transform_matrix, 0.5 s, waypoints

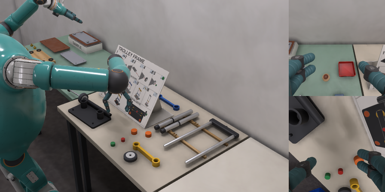R 422 -224 861, -10 -15 -98, 87 -49 -2, 72, tips 0 -45 146, 12 44 147, -12 44 146. L 537 301 1143, 77 -8 -63, -10 -99 0, 76, tips 0 47 146, 12 -46 147, -12 -46 147. Base. Camera -416 -1443 1823, 54 66 -52, 77 -64 -1
right matrix: 0.474 0.874 -0.104 0.422 0.862 -0.485 -0.146 -0.224 -0.178 -0.020 -0.984 0.861; gripper: 0.072; thumb: 0.000 -0.045 0.146; index: 0.012 0.044 0.147; middle: -0.012 0.044 0.146
left matrix: 0.631 -0.105 0.769 0.537 -0.067 -0.994 -0.081 0.301 0.773 -0.001 -0.634 1.143; gripper: 0.076; thumb: 0.000 0.047 0.146; index: 0.012 -0.046 0.147; middle: -0.012 -0.046 0.147
base: 0.000 0.000 0.000

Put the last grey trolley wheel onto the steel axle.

right matrix: 0.862 0.460 -0.213 0.336 0.448 -0.888 -0.106 -0.402 -0.238 -0.005 -0.971 0.860
left matrix: 0.631 -0.104 0.769 0.537 -0.067 -0.995 -0.079 0.301 0.773 -0.002 -0.634 1.143; gripper: 0.077; index: 0.012 -0.047 0.147
